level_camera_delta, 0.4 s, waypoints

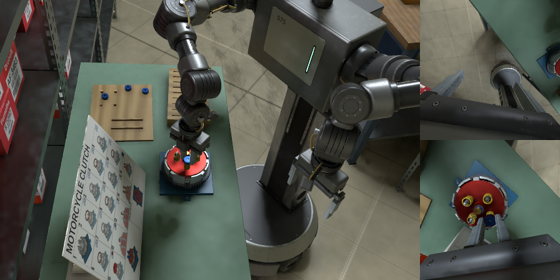R 31 1031 847, 0 100 1, 82 0 -58, 24. L 323 858 609, 0 100 0, -62 0 78, 110. Camera 1151, 7 74 67, 100 -9 0

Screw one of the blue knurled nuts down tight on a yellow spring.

R499499500499412500515 L500500500
